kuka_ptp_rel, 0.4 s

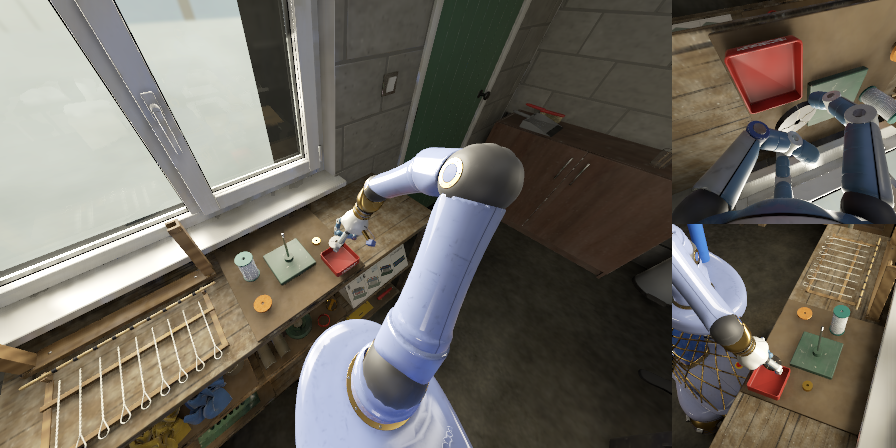R joints 54 28 41 115 5 42 -91, 472 -54 126, 12 34 -93, 32 88 36, 55, tips 0 28 102, 34 20 147, -34 17 147. Torso joints 519. Base. Camera 15 125 743, 64 -22 -73, -32 -95 0

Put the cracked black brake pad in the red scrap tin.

PTP_REL {A1 -3.72, A2 0.94, A3 -4.83, A4 3.15, A5 -2.53, A6 -6.76, A7 6.41}
GRIP(39.7)
